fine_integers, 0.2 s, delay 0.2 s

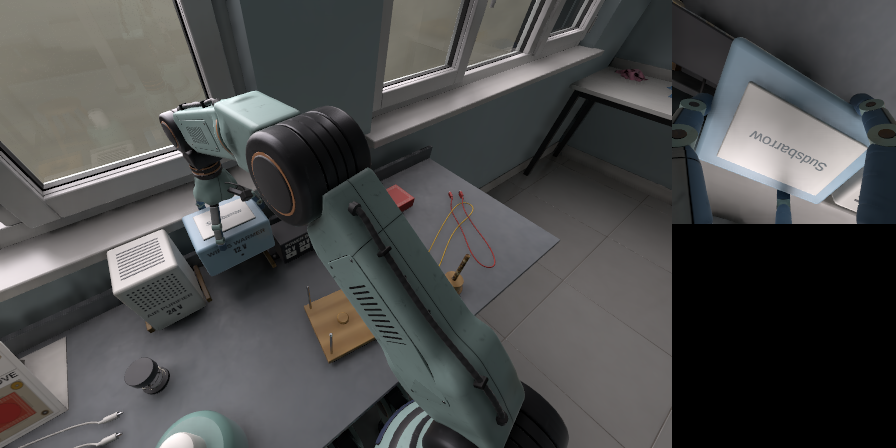R 591 114 212, 0 -1 -100, 0 100 -1, 142, tips 0 -87 142, 74 42 143, -76 43 142. Base. Camera 42 166 720, 56 -39 -74, -57 -82 0
59081,11409,21185,-59,31400,-127,14210,0,-8725,14240,7410,4222,14349,-7632,4311,14200,0,0,0

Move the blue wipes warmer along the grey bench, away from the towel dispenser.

59620,14357,15266,-151,31406,-122,14210,-50,-5169,14982,2301,1794,14861,-2050,1377,14705,0,3,-2
